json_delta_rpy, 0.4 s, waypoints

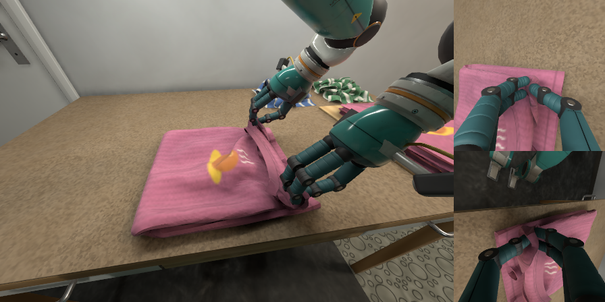R 357 -58 848, -18 46 -87, -35 80 49, 3, tips 0 -6 142, 12 13 145, -12 15 145. L 566 28 857, 16 50 -85, 42 -82 -40, 0, tips 0 8 143, 12 -8 146, -12 -11 144. Base. Head 14 40. Camera 190 21 1055, 74 19 -65, 25 -97 0

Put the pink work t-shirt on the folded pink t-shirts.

{"right": {"position": {"x": 0.6, "y": -1.3, "z": -4.5}, "rotation": {"roll": -2.2, "pitch": -0.2, "yaw": 0.0}, "grip": 0.30, "thumb": {"thumb_x": 0.0, "thumb_y": -22.4, "thumb_z": 3.2}, "index": {"index_x": 0.0, "index_y": 13.6, "index_z": 1.7}, "middle": {"middle_x": 0.0, "middle_y": 10.7, "middle_z": 1.9}}, "left": {"position": {"x": -0.6, "y": -1.1, "z": -5.2}, "rotation": {"roll": -2.2, "pitch": 0.0, "yaw": 0.2}, "grip": 0.29, "thumb": {"thumb_x": 0.0, "thumb_y": 19.1, "thumb_z": 2.6}, "index": {"index_x": 0.0, "index_y": -19.8, "index_z": -0.1}, "middle": {"middle_x": 0.0, "middle_y": -14.2, "middle_z": 3.0}}, "base": {"forward": 0.0, "left": -0.1, "turn_left": 0.0}}
